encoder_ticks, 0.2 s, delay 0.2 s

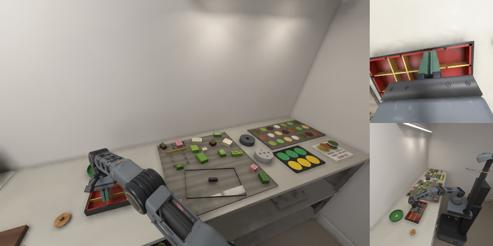R joints -35 66 41 16 95 35, 492 364 71, -46 2 -89, 4 100 0, 3. Torso joints 490. Base. Head -18 31. Camera 26 138 691, 81 -27 -51, -31 -95 0
1653,2794,2519,2233,3133,2452,3,490,0,0,2048,1841,2400

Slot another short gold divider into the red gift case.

1654,2805,2513,2241,3137,2449,0,490,0,0,2048,1841,2400
